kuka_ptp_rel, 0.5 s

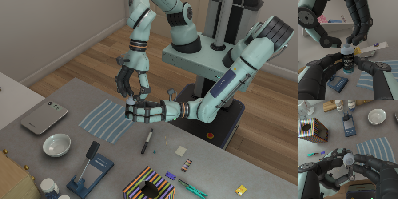R joints -4 42 31 76 -69 68 132, 751 -41 201, 41 11 -90, -23 -95 -22, 25, tips 0 -25 159, 15 23 160, -15 23 160. L joints 2 52 4 102 -37 -73 94, 762 -31 156, 62 -78 10, -69 -60 -40, 29, tips 0 26 176, 15 -26 178, -15 -26 178. Torso joints 358. Camera 1286 394 843, -60 -40 -69, -56 83 0

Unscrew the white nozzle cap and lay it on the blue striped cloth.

R: PTP_REL {A1 1.05, A2 0.15, A3 0.75, A4 -0.42, A5 1.27, A6 0.00, A7 -1.52}
R: GRIP(10.0)
R: SET_thumb({thumb_x 0.0, thumb_y 8.2, thumb_z 0.6})
R: SET_index({index_x 0.0, index_y -9.0, index_z 0.0})
R: SET_middle({middle_x 0.0, middle_y -8.9, middle_z -0.1})
L: GRIP(13.9)
